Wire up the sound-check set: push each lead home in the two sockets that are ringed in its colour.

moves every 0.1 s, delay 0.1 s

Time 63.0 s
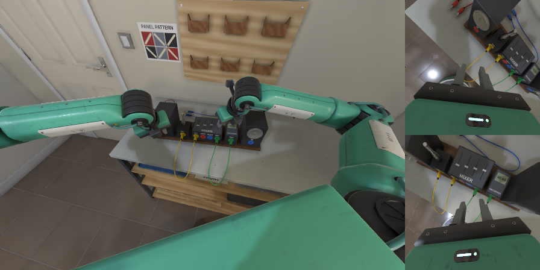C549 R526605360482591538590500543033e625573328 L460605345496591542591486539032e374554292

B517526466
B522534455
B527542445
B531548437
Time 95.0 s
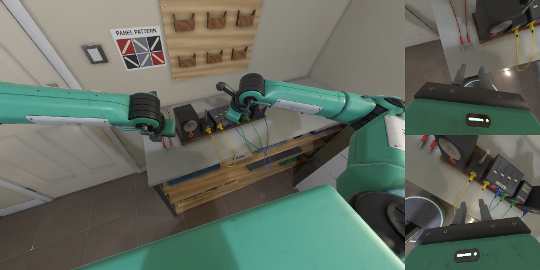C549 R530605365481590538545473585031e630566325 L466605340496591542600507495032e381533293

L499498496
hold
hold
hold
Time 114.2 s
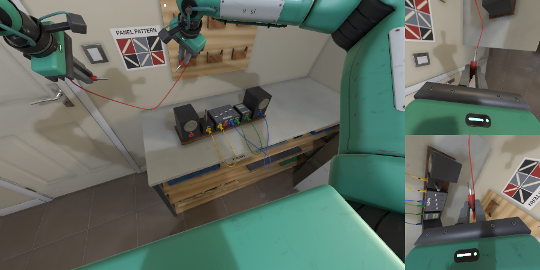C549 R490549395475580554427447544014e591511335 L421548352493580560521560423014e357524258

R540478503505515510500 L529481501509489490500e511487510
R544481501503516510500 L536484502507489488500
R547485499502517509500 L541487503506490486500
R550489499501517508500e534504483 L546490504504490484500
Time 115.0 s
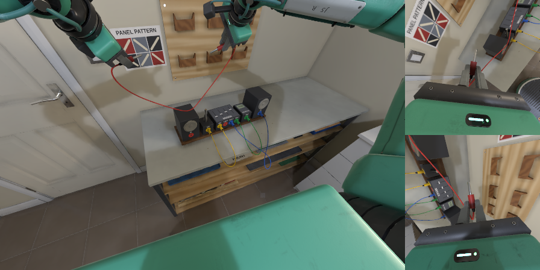C549 R526540395484572567467432565014e617514322 L453540355504573568564551442014e369517272

R546507495498516507500e526515485 L549508504497491483500
R541512495497516508500 L545512504497490483500
R537516494497517509500 L542517503496490485500
R531522493497516509500 L537523503495489486500
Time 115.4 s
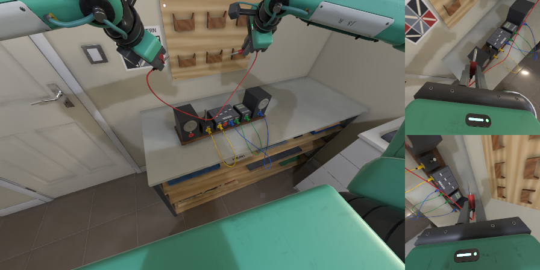C549 R545544393491573568491432573014e629521315 L473545358512574566581531451014e380515284

R526527493496516510500 L533527502495488488500
R519532494495516511500 L527532501494488490500e522509521
R514535494494515511500 L522535500493488491500
R508538493494514511500e506513498 L517539500493487492500
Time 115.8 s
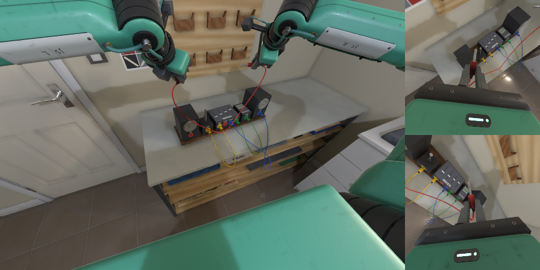C549 R555557391495576564519438576014e637529311 L487557359514577562592512464014e390518293

R503541493494514511500e505511499 L513542499493487494500
R499545493493514511500 L510546498492487496500
R496547494492513511500 L507547499492487497500
R495548494492514512500 L506549499493487497500
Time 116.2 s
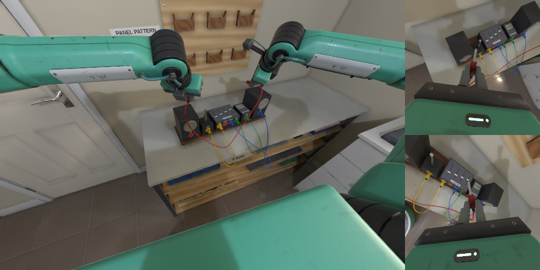C549 R557576389495582557544450575014e639535311 L492576359509583555598501482014e397525301

R494548493492514511500 L504549498493486498500
R493548493492514510500e496510508 L504549497493486499500e517522515
R493548493492514510500e495508509 L504548497494486499500e519523514
R493549493492514510500e494510510 L504549498494486499500e518525513
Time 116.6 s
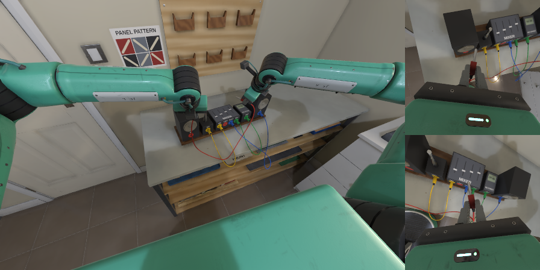C549 R554599386492588547568470567014e638542314 L495600359500589546600498505014e406537309

R493550493492514510500e493513511 L504550498494486499500e519528513
R493550494492515509500e492513513 L505551498494486500500e521531512
R493551495492514508500e490514514 L504551499495486500500e521532511
R492553495492513508500e488515515 L503553500496487500500e521533510
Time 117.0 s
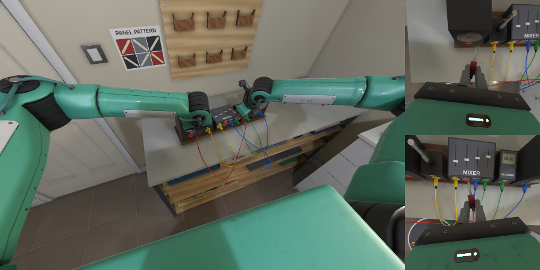C549 R552619385489591539583486555014e636546317 L497619359492592538597498523014e412546313

R493552497493512507500e487516516 L501553501496488500500e519533506
R494549499495509505500e487516515 L500549501497491500500
R495542500496506503500e487515514 L499541502499494500500
R496527501e489512511 L499528501
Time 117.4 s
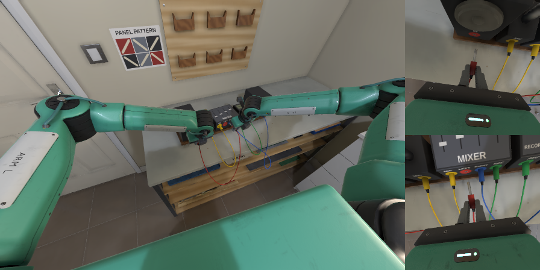C549 R549643384486594532591499541014e630553325 L498642360486594532592500539014e420562316

R498514501e493505507 L499515501500499500500
R499505499 L499505500
L499501499
hold
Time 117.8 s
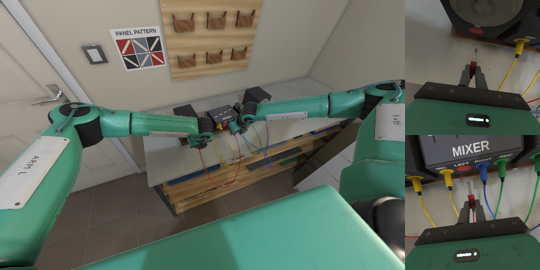C549 R548648385486594531591500541014e628556326 L498648360486594531592500540014e421565316

hold
R499498499500501500500
hold
L499498499
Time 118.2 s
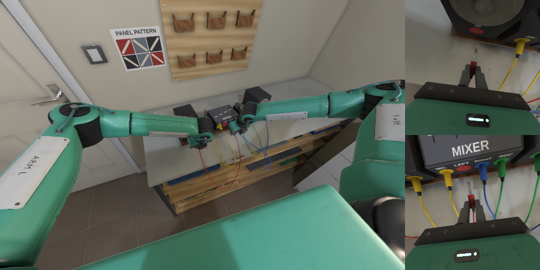C549 R548647385486594531592500540014e628555326 L497648360486594531592500540014e421565316

R500499499 L498498499
hold
hold
hold
R497498501 L497499501
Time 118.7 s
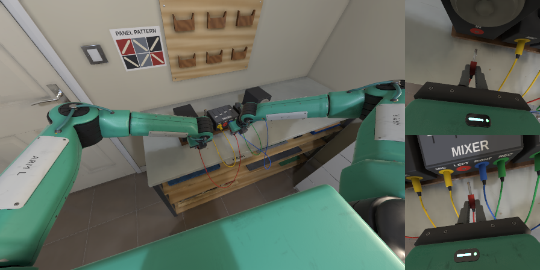C549 R548648385486594531592500540014e628556326 L497648360486594531592500540014e421565316

R495498503 L495499505
R493498506 L492499509
R492498508 L490500512
R492498508 L491499512
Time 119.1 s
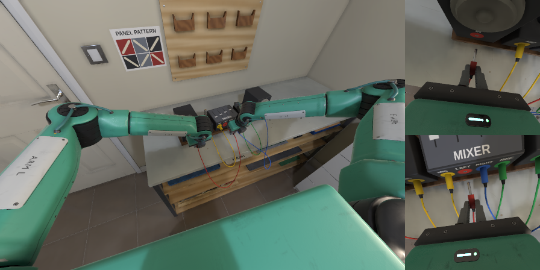C549 R546647387486594531592500540014e626556329 L495648363486594531592500540014e420565316

R494499507 L493499509
R495499506 L495499506
R497498505 L496499505
R497498504 L497499505
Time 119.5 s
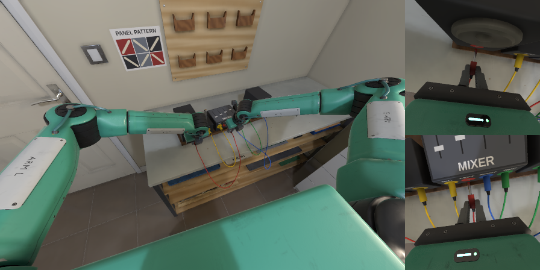C549 R544647390486594531592500540014e624556330 L493648367486594531592500540014e419565315

R497499504 L498499504
R497499503 L498499503
R498499502 L498499502
hold
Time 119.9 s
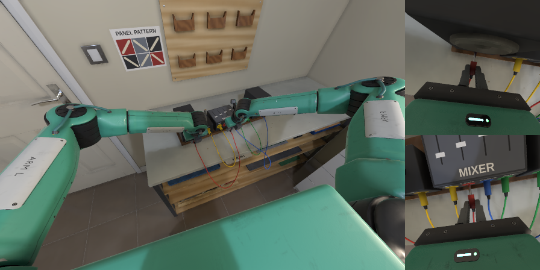C549 R544647393486594532592500540014e622556332 L492648370486594531592500540014e419566315

hold
R499499499
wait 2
L499499499
R498499499
R497499499
hold
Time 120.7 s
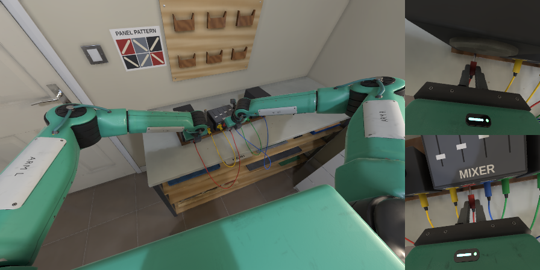C549 R543647393487594532592500540014e622556332 L492648370486594531592500540014e419566315

hold
R496499501
R495499503
R494499506
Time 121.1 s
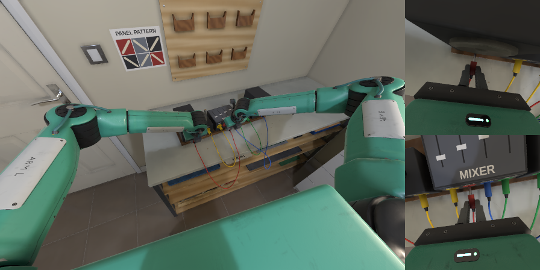C549 R543647393487594532592499539014e621556332 L491648370486594531592500540014e419566315

R493499509
R493499510
R492499511
R492499512
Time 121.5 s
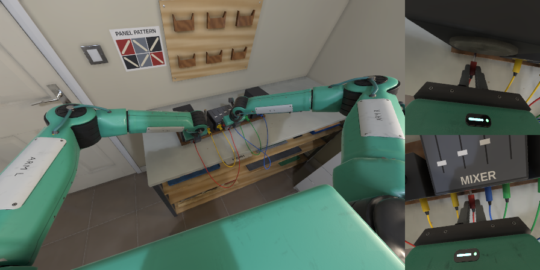C549 R542647396488595530592500539014e619556334 L491648370486594531592500540014e419566316

R492499512e492499505
R493499511e492498505
R493499509
hold
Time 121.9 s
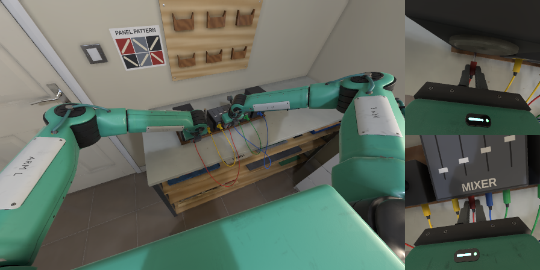C549 R541646399488595530592499539014e616554336 L491647371486594531592500540014e418565316

hold
R495499506 L498499503
R496499503 L497499505
R497499500 L495499507
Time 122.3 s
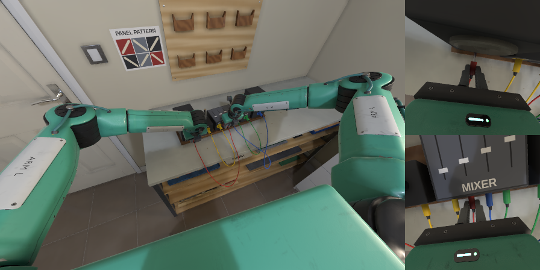C549 R541647399488595530592499539014e616555336 L491647371486594531592500540014e418566316

R498499498 L494499509
L493499511
R497499498 L493499510
L492499512
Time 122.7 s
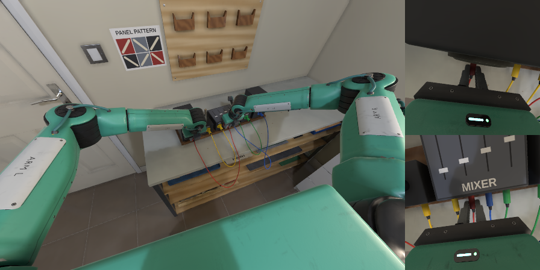C549 R541647398487594531592499539014e617555335 L490647373487594530592500540014e419566316

L491499514
L491499513
L493499511
L494499509
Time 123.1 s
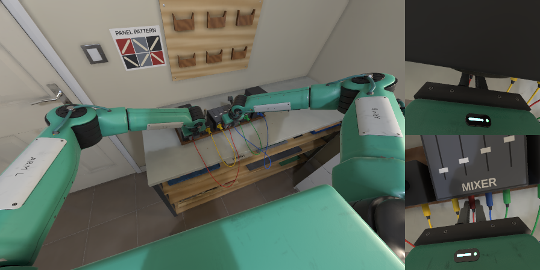C549 R541647398487594531592499539014e617555335 L489647376487595530592501540014e419566316

L494499508
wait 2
L494499509
L493499510
hold
R498499498 L494499509
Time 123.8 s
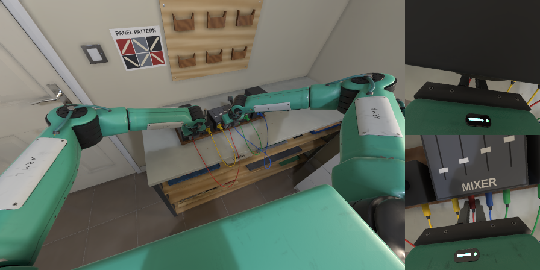C549 R541647399487594532592499539014e617555336 L489647376487595529592501540014e419566316

R496499503 L496499505
R494499507 L498499500
R493499509 L499499498
L500499497
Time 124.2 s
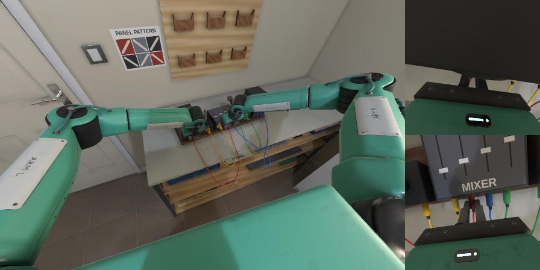C549 R540647399488595530592500540014e616555336 L489647376486594531592500540014e419566316

R495499507
R496499503503500502512 L501498497500500500512
R497499501 L501498497499500500500
R499499497 L500497499498500500500
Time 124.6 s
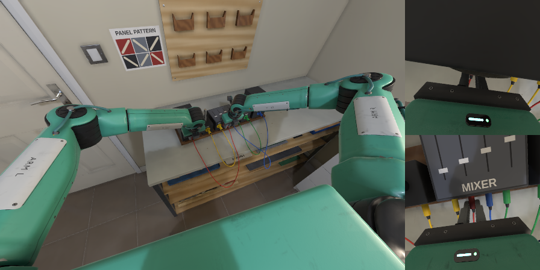C549 R540646399487594531592500539026e617555336 L490647375486594531592500540026e419566315

R502492494501500500500 L500492498
R503484493 L502484494
R503473490501500500500 L503473490
R504465486e512486490 L503465486501500500500e494478500
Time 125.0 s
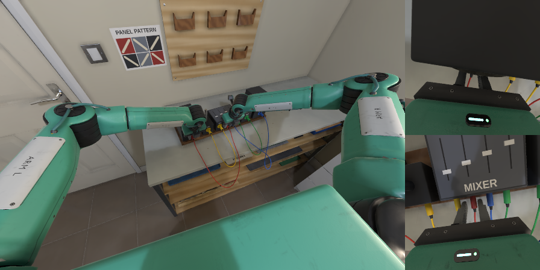C549 R541644397487594532592500539026e619554334 L490644374486595530592501540026e419564315

R505461480501500500500e516484486 L500462480e491475498
R505462474501500500504 L497463475501500500504
R505465469501500501500 L494466470502500500500
R504469466501500501500 L491469467502500501500
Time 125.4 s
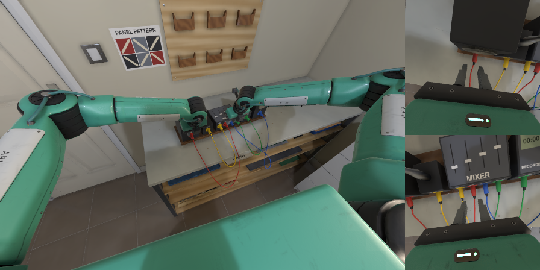C549 R543627388486593533592500540030e629547325 L490627365486594532592500539030e412552313

R504472465 L489472467
R504475467501500500500 L489475469501500501500
R503481475e512495487 L491481475
R501488483500500500503 L494488483501500500503
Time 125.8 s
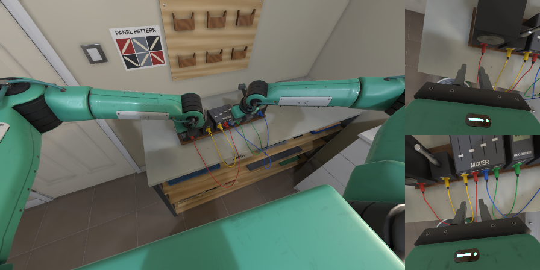C549 R545616374485592535592500540030e636546318 L486616353485593534592500539030e405544310

R500494491 L496494492
hold
hold
hold
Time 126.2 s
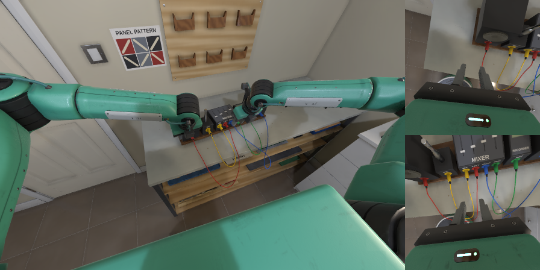C549 R545614372485593535592500539033e637546317 L485614350485593535592500539033e404544310

hold
hold
hold
hold
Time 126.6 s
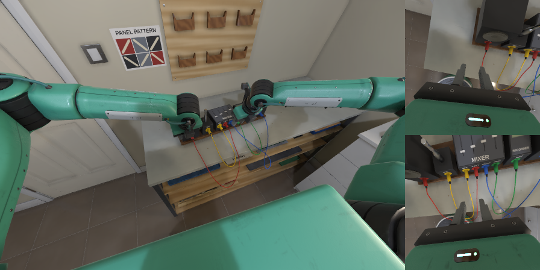C549 R545614372485593535592500540033e637546317 L485614350485593535592500539033e404544310

hold
hold
hold
hold
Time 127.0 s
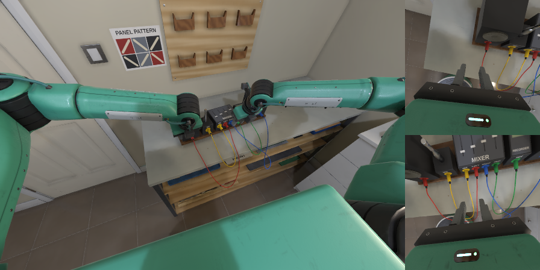C549 R545614372485593535592500540033e637546317 L485614350485593535592500539033e404544310

done
